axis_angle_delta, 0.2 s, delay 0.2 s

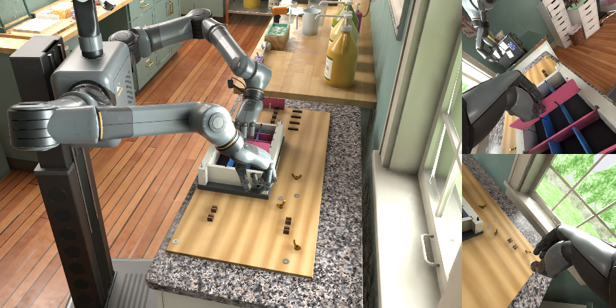R 520 -378 215, -1 0 -100, 100 10 -1, 14, tips 17 32 124, 25 62 124, 6 62 125, -13 40 67. L 494 -36 128, -3 -9 -100, 24 97 -10, 0, tips 17 -39 123, 24 -52 124, 6 -52 124, -14 -43 56. Base. Camera 475 -1245 874, -1 84 -55, 100 2 0

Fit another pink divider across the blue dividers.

right position: 0.0 0.0 0.0; gripper: 1.5; thumb: 0.0 0.0 0.0; index: 0.0 0.0 0.0; middle: 0.0 0.0 0.0; ring: 0.0 0.0 -0.1
left position: 0.0 0.0 -0.6; rotation: 0.46 -0.01 0.89 0.1; thumb: 0.5 -3.0 -1.6; index: -0.2 1.9 -0.9; middle: 0.0 1.5 -0.8; ring: 0.0 0.0 0.0
base: 0.0 0.0 0.0
